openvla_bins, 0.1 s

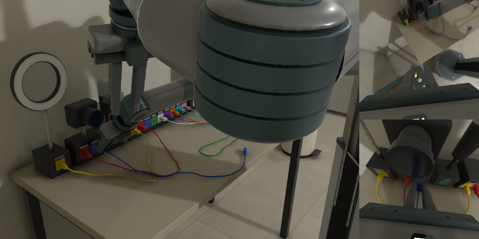R -266 96 1269, -51 51 69, 64 -32 70, 18. L -105 -27 706, -15 73 66, 89 -19 41, 28. Base. Camera 1425, 0 -91 -41

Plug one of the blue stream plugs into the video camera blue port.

128 128 128 128 128 128 0 128 128 128 128 128 128 57 128 128 128
